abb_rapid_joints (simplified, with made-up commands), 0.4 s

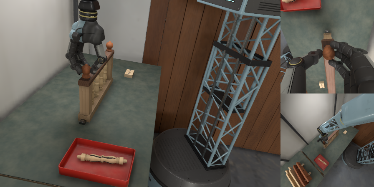R joints -40 64 -35 95 54 39 6, 734 189 239, 1 0 -100, 87 -50 1, 33, tips 0 -25 176, 30 16 176, 0 31 178, -30 15 176. Torso joints 810. Camera 772 954 571, -28 -83 -49, -96 25 13
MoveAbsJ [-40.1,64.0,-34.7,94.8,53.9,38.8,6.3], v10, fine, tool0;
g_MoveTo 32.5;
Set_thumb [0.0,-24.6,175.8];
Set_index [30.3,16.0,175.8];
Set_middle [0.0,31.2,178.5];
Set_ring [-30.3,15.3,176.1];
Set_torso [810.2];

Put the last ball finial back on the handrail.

MoveAbsJ [-45.3,68.2,-43.3,94.3,63.1,45.0,42.6], v100, fine, tool0;
g_MoveTo 17.8;
Set_thumb [0.0,-15.9,172.9];
Set_index [30.3,15.6,175.6];
Set_middle [0.0,15.2,174.5];
Set_ring [-30.3,14.7,176.5];
